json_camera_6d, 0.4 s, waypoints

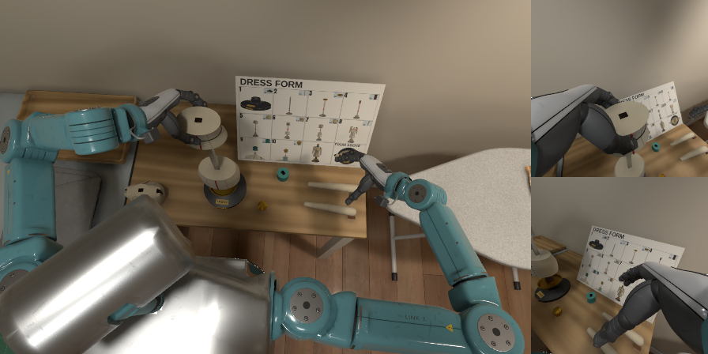R 211 7 921, -56 33 76, -11 -94 32, 96, tips 15 -12 123, 24 106 124, 6 106 125. L -141 -109 728, 56 33 75, -12 94 -33, 55, tips 16 -12 124, 24 -83 125, 6 -82 125. Base. Camera 1095, -1 -33 -95
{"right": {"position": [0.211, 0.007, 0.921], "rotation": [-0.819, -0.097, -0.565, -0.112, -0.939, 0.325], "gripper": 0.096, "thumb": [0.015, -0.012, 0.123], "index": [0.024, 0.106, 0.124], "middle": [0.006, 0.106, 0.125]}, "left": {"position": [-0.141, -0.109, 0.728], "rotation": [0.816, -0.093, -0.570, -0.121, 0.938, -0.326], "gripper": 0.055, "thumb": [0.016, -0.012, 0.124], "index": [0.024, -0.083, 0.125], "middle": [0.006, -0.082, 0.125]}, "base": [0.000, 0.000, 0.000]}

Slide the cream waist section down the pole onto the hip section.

{"right": {"position": [0.210, 0.007, 0.921], "rotation": [-0.819, -0.098, -0.565, -0.112, -0.939, 0.325], "gripper": 0.096, "thumb": [0.015, -0.012, 0.123], "index": [0.024, 0.105, 0.124], "middle": [0.006, 0.107, 0.125]}, "left": {"position": [-0.141, -0.106, 0.737], "rotation": [0.816, -0.093, -0.570, -0.121, 0.938, -0.326], "gripper": 0.040, "thumb": [0.016, -0.033, 0.121], "index": [0.022, -0.072, 0.124], "middle": [0.006, -0.071, 0.123]}, "base": [0.000, 0.000, 0.000]}
